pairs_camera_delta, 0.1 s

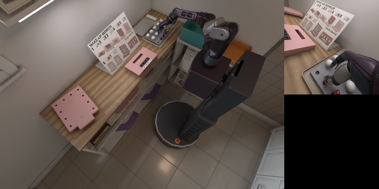R 166 -535 1274, -6 67 74, -97 -20 10, 15, tips 12 20 105, 12 59 106, 5 36 62, -8 34 55, -18 33 50. Base. Camera 1817, -4 -43 -90

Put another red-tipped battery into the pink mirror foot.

position x=+6 y=-3 z=+17 rotation rx=-3.0 ry=+1.4 rz=+1.1 thumb thumb_x=+0 thumb_y=+0 thumb_z=+0 index index_x=+0 index_y=+0 index_z=+0 middle middle_x=+0 middle_y=+1 middle_z=-1 ring ring_x=+0 ring_y=+0 ring_z=+0 little little_x=+0 little_y=+0 little_z=+0 | base forward=+0 left=+0 turn_left=+0.0
